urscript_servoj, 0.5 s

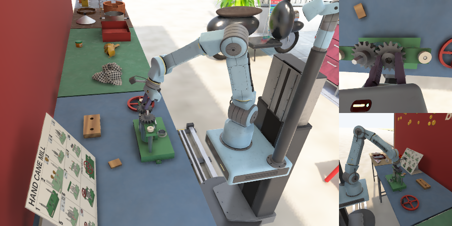R joints -34 20 -61 117 38 48 98, 523 -91 990, 42 8 -90, 19 -98 1, 27. Torso joints 436. Base. Camera 689 934 1650, -23 -79 -57, -97 24 5
servoj([-0.5941, 0.3527, -1.0653, 2.0450, 0.6686, 0.8379, 1.7103])
rq_move(159)
set_torso([0.436])
set_base([0.000, 0.000, 0.0000])

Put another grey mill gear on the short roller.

servoj([-0.5718, 0.3646, -1.0417, 2.0618, 0.7116, 0.8170, 1.6782])
rq_move(197)
